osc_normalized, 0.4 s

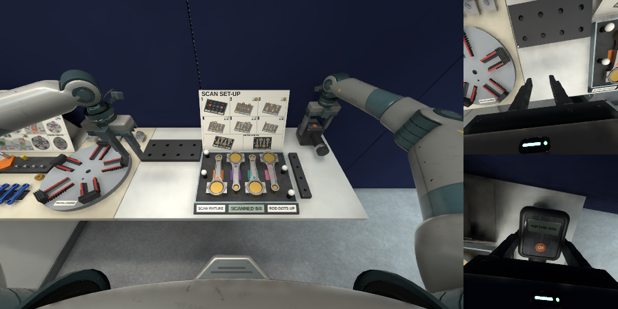R 747 -416 51, -1 0 -100, 2 -100 0, 94. L 504 373 153, 0 0 -100, 0 -100 0, 46. Base. Head 0 50. Camera 133 0 602, 64 0 -77, 0 -100 0

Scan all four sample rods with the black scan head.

[-0.003, 0.005, 0.272, 0.000, 0.000, 0.000, -0.31, 0.003, -0.002, -0.001, 0.000, 0.000, 0.000, 0.28, 0.000, 0.000, 0.000, 0.000, 0.000]
